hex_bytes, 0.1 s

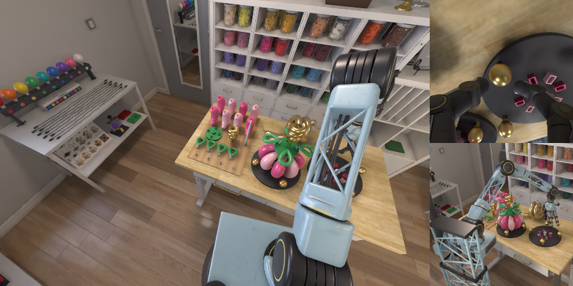R 676 753 545, -9 98 -15, 60 -6 -80, 35, tips 0 -30 176, 30 125 157, 0 28 178, -30 124 157. Base. Camera 849, 0 79 61, 100 0 0

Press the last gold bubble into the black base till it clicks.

8028077EA7F783F805D2380080D800800800800800800800800800800800800800
